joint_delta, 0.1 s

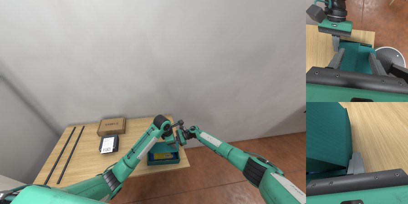R joints 48 23 -76 57 -56 59 -100, 598 -40 35, -19 82 -54, 97 23 0, 0. L joints 23 -1 -35 103 28 -101 149, 516 -56 179, 10 -40 -91, -97 -23 -1, 62. Torso joints 795. Base. Head 10 39. Camera 140 14 797, 76 13 -63, 17 -99 0

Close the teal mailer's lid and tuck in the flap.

L479504490507487516500498 B500500500 E500500
